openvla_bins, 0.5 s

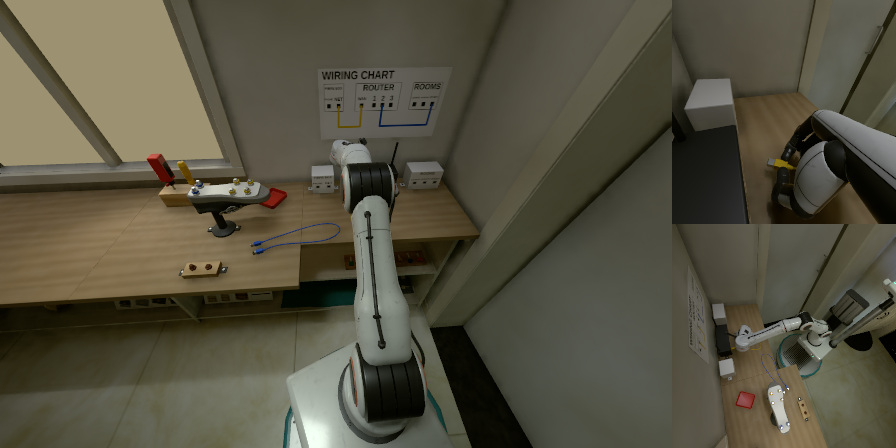R 215 -128 1002, 28 37 89, 81 41 -42, 1, tips 24 50 155, 26 80 157, 9 64 88, -15 61 79, -31 60 72. Base. Camera 1424, 0 -71 -71

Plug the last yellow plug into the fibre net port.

108 114 95 147 121 117 0 128 128 128 128 128 128 128 128 128 128 128 128 128 128 128 128 128 128
